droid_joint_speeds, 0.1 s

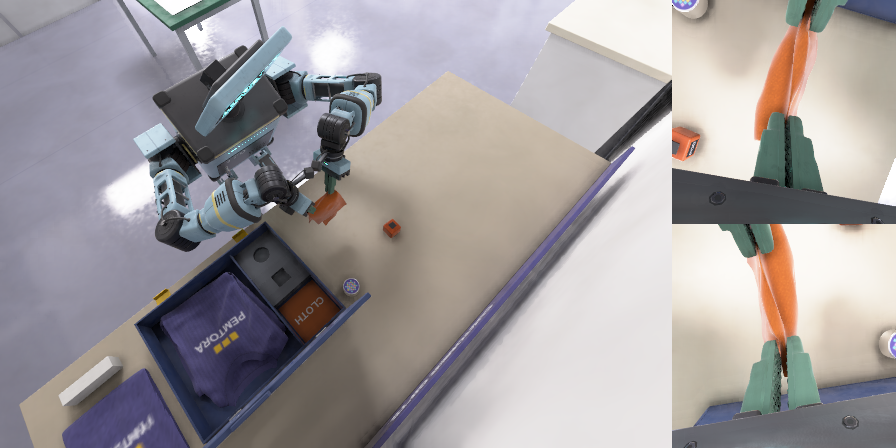R joints 133 20 -73 86 100 -89 -28, 549 -10 1021, 10 37 -93, 98 10 14, 7. L joints 136 32 -75 97 101 -89 -16, 537 81 1022, 16 -31 -94, -98 -11 -14, 2. Torso joints 305. Base. Camera 991 -219 1850, -37 25 -89, 66 75 -6

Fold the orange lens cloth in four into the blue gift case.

[0.03, 0.13, 0.00, 0.18, -0.10, 0.04, 0.31, 0.96, 0.00, -0.15, 0.03, -0.20, -0.01, -0.02, -0.36, 1.00, 0.000, 0.000, 0.000, 0.00]
